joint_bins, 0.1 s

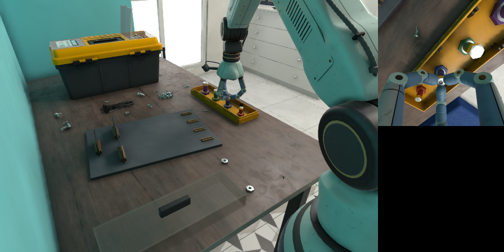R joints 56 39 85 11 49 49, 296 -476 42, 0 -1 -100, -38 -93 1, 12, tips 0 -14 131, 12 6 131, -12 7 132. Torso joints 161. Base. Camera 91 358 453, 34 -78 -53, -92 -40 -1

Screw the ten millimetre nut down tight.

128 128 129 128 127 170 0 128 128 128 128 128 128 128 128 128 128 128 128 128
